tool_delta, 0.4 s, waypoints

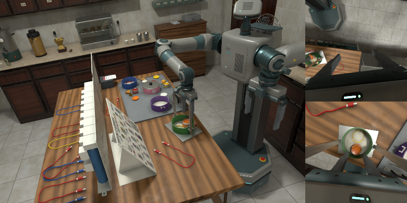R 126 811 1112, 0 100 0, -51 0 86, 61. L 390 610 754, 0 100 0, 50 0 -87, 128. Base. Camera 915, -6 53 84, 99 11 0

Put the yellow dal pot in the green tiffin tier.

R429650484500500487500 L500499500500500500500 B500500500
